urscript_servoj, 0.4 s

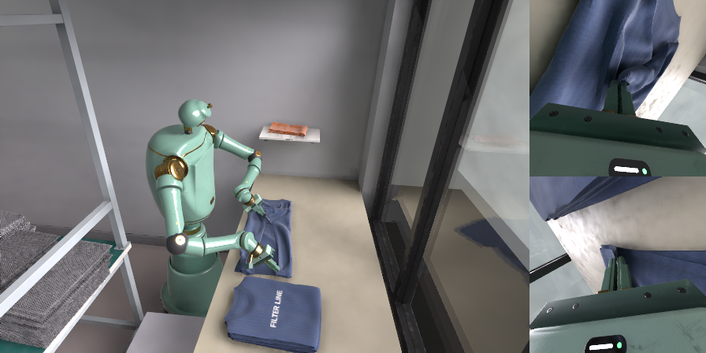R joints 32 50 -51 97 31 -54 -19, 549 -309 830, 70 2 -71, -71 5 -70, 3. L joints 69 17 -107 108 78 -130 87, 408 105 843, 49 36 -79, 70 39 60, 3. Torso joints 361. Base. Camera 676 -1376 1877, -15 87 -47, 98 17 1
servoj([0.5498, 0.8686, -0.8967, 1.7003, 0.5403, -0.9395, -0.3260]) # right
rq_move(249) # right
servoj([1.2014, 0.2946, -1.8761, 1.8783, 1.3555, -2.2642, 1.5137]) # left
rq_move(247) # left
set_torso([0.361])
set_base([0.000, 0.000, 0.0000])

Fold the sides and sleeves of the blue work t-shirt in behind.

servoj([0.5279, 0.8660, -0.8913, 1.7027, 0.4938, -0.9263, -0.3103]) # right
rq_move(242) # right
servoj([1.1878, 0.2857, -1.8905, 1.8769, 1.3398, -2.2757, 1.5408]) # left
rq_move(241) # left
set_base([0.000, 0.000, 0.0001])
